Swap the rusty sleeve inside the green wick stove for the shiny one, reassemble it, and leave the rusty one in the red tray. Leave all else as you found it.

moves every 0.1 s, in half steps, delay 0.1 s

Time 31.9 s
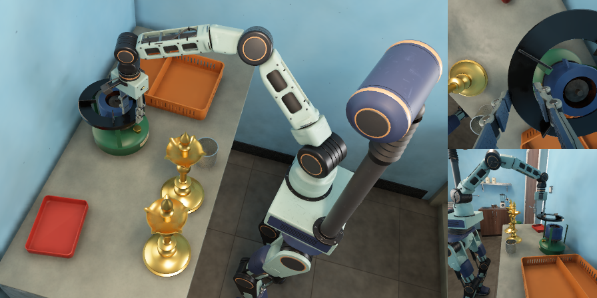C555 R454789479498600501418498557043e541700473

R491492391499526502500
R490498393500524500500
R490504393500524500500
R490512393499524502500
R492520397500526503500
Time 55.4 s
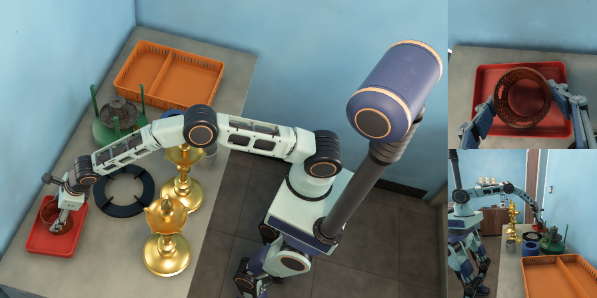C555 R399839413454589495487499599088e507736432

hold
R501504498
hold
hold
R501504498501500498526
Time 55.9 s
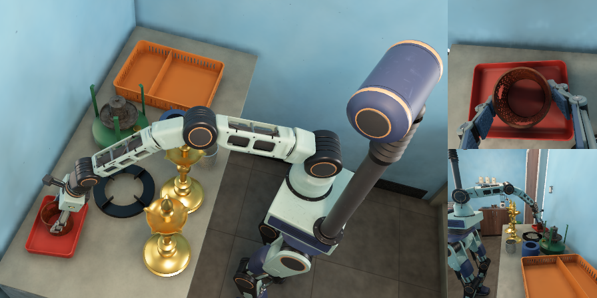C555 R398841413454589495487499599088e507738431

hold
hold
hold
hold
R499500502
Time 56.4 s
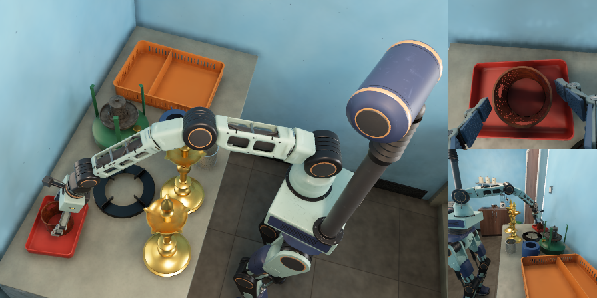C555 R399841413455589495487499599114e507738431

hold
hold
hold
R501490498
R500476500
